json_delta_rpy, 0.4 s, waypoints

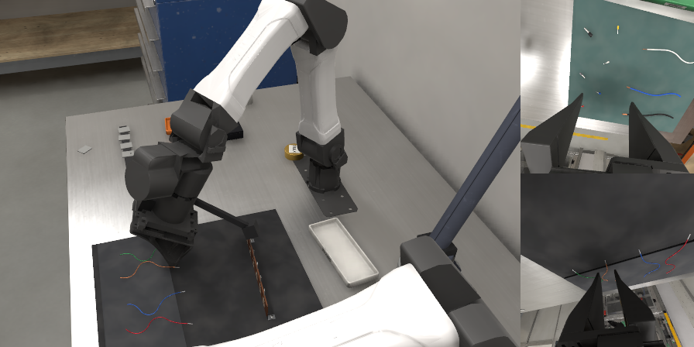R 388 -152 34, 44 -8 -89, 18 98 0, 23. L 397 296 105, -8 -3 -100, 0 100 -3, 75. Camera 433 492 697, -23 -76 -61, -96 29 0

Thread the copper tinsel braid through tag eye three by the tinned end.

{"right": {"position": {"x": 4.8, "y": -3.0, "z": -15.2}, "rotation": {"roll": -0.2, "pitch": 0.7, "yaw": 0.1}, "grip": 0.17}}
